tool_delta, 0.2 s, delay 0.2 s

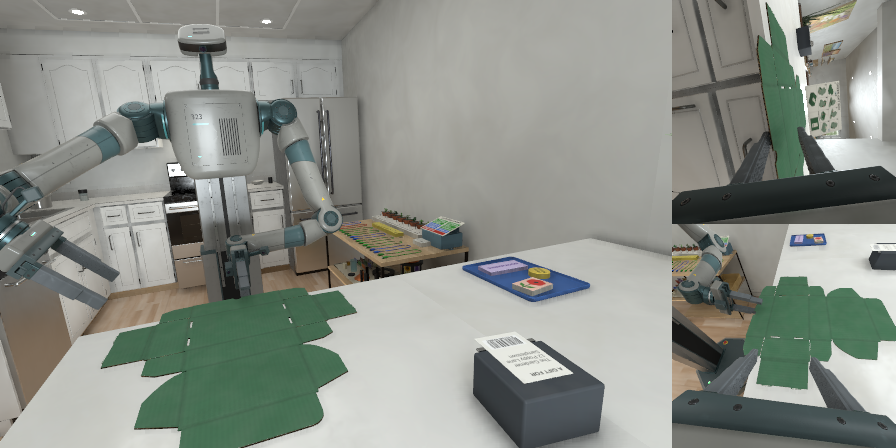R -483 248 652, 60 73 33, 31 17 -93, 95. L -269 380 875, 31 26 -91, 9 -96 -25, 50. Base. Camera 1325, -1 22 98, 100 6 0

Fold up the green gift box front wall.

R510506519506512506500 L501522489555500500450 B500500500
